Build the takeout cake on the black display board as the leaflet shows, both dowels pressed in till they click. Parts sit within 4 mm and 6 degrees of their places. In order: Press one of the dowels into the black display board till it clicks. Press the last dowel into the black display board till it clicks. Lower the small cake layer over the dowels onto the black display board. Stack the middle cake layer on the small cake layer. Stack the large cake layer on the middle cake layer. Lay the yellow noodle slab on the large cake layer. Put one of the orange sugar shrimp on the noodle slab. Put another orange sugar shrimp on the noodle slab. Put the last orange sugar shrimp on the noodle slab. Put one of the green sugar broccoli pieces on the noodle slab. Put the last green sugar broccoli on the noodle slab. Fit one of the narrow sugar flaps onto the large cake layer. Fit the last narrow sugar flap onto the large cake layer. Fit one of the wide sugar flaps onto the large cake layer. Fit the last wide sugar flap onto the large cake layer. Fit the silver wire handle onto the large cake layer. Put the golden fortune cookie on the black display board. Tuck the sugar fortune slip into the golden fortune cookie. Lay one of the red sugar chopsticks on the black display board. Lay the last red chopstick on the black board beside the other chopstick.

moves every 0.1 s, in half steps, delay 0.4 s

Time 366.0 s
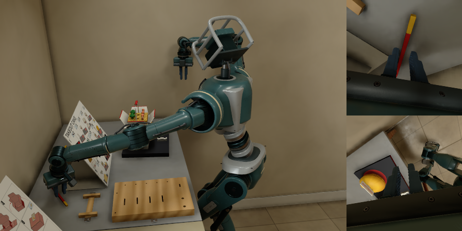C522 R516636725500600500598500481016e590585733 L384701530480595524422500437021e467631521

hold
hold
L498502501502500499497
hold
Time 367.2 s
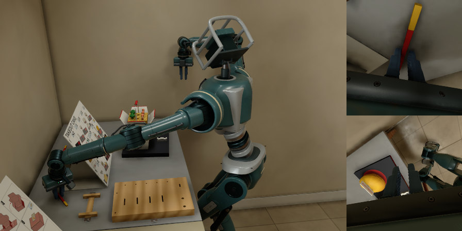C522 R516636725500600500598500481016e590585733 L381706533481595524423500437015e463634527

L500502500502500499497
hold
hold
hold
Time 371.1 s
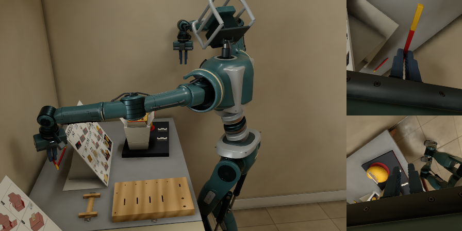C522 R515613725500600500598500481016e590562733 L384657529484595527414500449006e467602521

L554414546500558500500
L558422558500560500500
L563434567499560498500
L566442573499560498500
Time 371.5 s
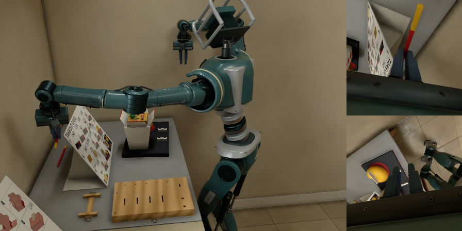C522 R515613725500600500598500481016e590562733 L392634532493595531402500479006e469595519

L566452580500560500500e504482502
L567462584500558500500
L567472587502558499500
L566478589502556499500
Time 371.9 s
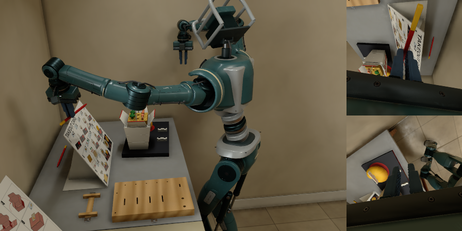C522 R515613725500600500598500481016e590562733 L404618545507595530403500523006e471590518

L565484591500554497500
L565490591499554498500
L567498593500554500500
L565502591502552499500e481482537
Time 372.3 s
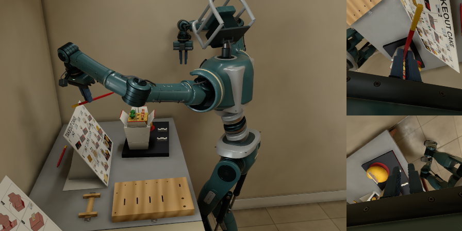C522 R515613725500600500598500481016e590562733 L419610563519595524422499563006e471587519

L562506591500552497500e480480542
L560510591502550499500e477482550
L562516591502550499500
L562520591502548499500
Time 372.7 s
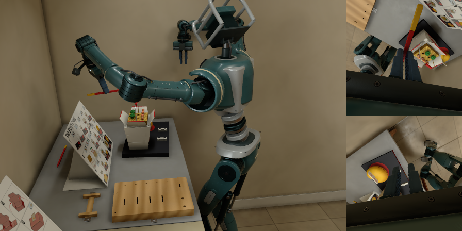C522 R515613725500600500598500481016e590562733 L433608583526595514453500588006e467585525

L559524586500548500500
L559528586500548500500
L559532586500548500500
L557536585502548499500e485494585
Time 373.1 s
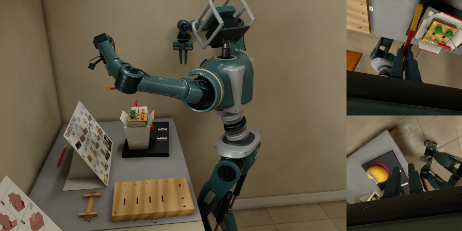C522 R515613725500600500598500481016e590562733 L446611603530595503490500599006e462581536

L555540582502548499500
L554544580500546500500
L551550580500546500500
L548556577502548499500
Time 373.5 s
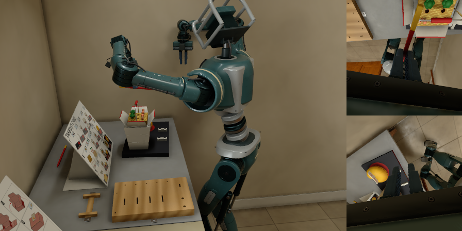C522 R515613725500600500598500481016e590562733 L459617622529595491527500596006e457580552

L547560573503548500500
L545566570501548502500
L542574566500548500500
L538578565500548500500
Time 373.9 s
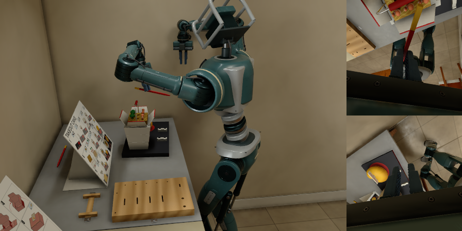C522 R515613725500600500598500481016e590562733 L470627640525595481560500580006e455581573

L531584560503548500500
L525592552503546500500
L517598543503540500500
L511602538501536502500
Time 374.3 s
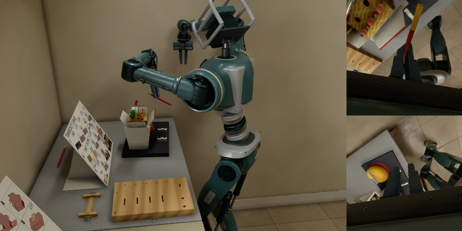C522 R515613725500600500598500481016e590562733 L480643655517595473585500553006e458587593

L503606532501532502500
L494606524500528500500
L486600514502520499500
R500500500 L482588507503512500500
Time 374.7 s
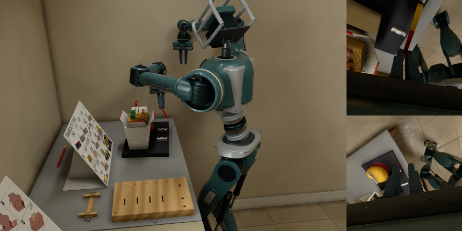C522 R515613725500600500598500481016e590562733 L485663666507595470597500522006e464598609

L484566503501506502500
L488542502
L494520499
hold
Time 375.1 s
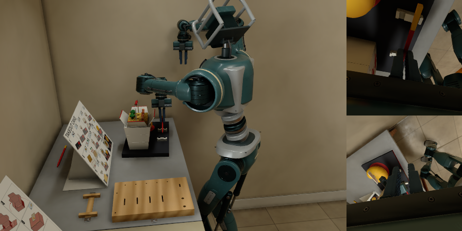C522 R515613725500600500598500481016e590562733 L484685670502595469600499504006e469610617

hold
hold
hold
hold
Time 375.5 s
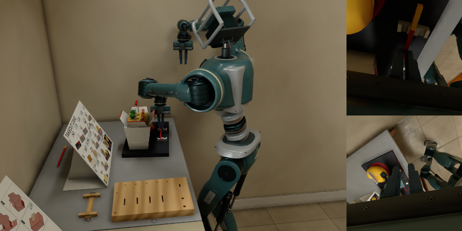C522 R515613725500600500598500481016e590562733 L482693671501595469600500502006e471616618

L494504505
L489508509
L491508508
L491508505
L494510502
L498512501
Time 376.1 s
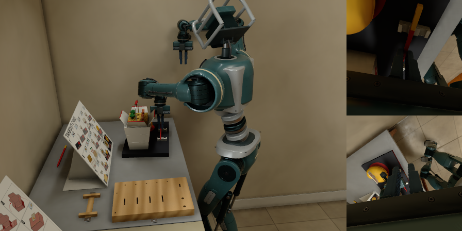C522 R515613725500600500598500481016e590562733 L481694671501595469600500502006e471616618

L500512503
L498510501500502500510
L500506500
hold
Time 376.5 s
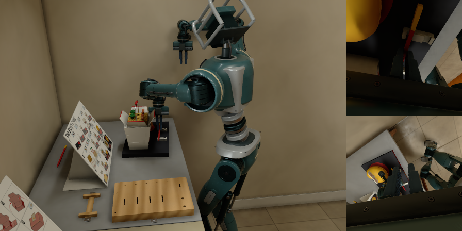C522 R515613725500600500598500481016e590562733 L479696672501595469600500502006e473618619

hold
hold
hold
L500486513
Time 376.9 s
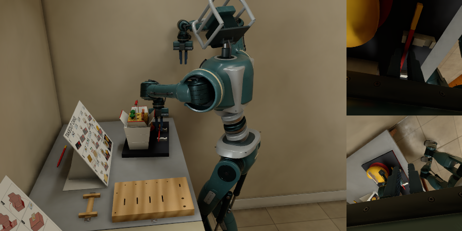C522 R515613725500600500598500481016e590562733 L479698672500595469600500501016e473619619

L502470527
L501454538
R499500498500498500540 L496444545503500500500
R490496485500494500540e487502503 L485428538
R478494467500484500540e473504505 L472416526506500501500
